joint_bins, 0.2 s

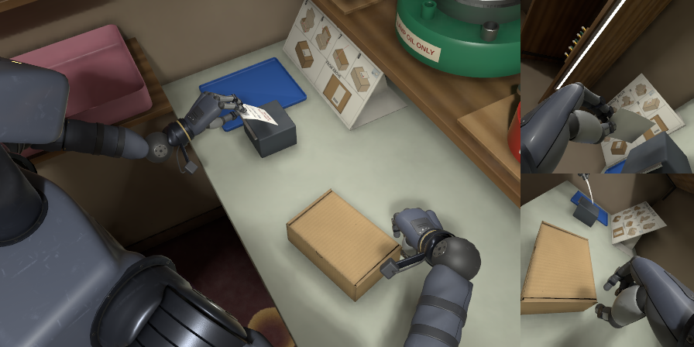R joints 15 43 -15 91 78 -58 -47, 539 -277 142, 13 16 -98, 63 75 21, 14, tips 15 26 124, 15 67 125, 7 43 74, -10 40 66, -22 39 60. L joints 38 49 -78 84 -90 -43 146, 634 221 177, 84 -22 -49, -45 23 -86, 0, tips 16 -42 124, 24 -53 125, 7 -51 125, -10 -43 56, -22 -42 51. Torso joints 828. Base. Camera -7 -452 1064, 45 44 -78, 61 -79 -10

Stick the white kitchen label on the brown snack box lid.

128 128 128 129 128 128 128 39 128 128 128 128 128 128 128 128 128 128 128 128 128 128 128 120 125 134 149 147 126 95 0 128 128 128 128 128 128 128 128 128 128 128 128 128 128 128 128 128 128 128
